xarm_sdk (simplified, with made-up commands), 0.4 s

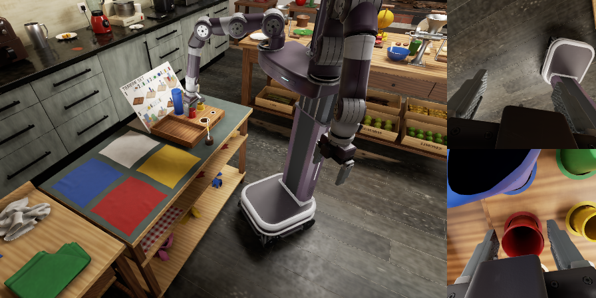R 430 -429 84, 10 -14 -98, -82 -57 0, 70. L 261 485 336, 0 0 -100, 0 -100 0, 94. Base. Camera 799 868 931, -31 -69 -66, -91 42 -2
right.set_servo_cartesian([429.9, -428.8, 83.7, -179.9, -10.2, -55.2])
right.set_gripper_position(633)
left.set_servo_cartesian([261.2, 484.8, 336.3, 180.0, 0.1, 0.0])
left.set_gripper_position(850)
base.move(0.0, 0.0, 0.0)

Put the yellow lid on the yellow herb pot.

right.set_servo_cartesian([419.0, -428.6, 129.6, -180.0, -10.1, -55.2])
right.set_gripper_position(579)
left.set_servo_cartesian([261.1, 484.8, 336.3, 179.9, 0.1, 0.0])
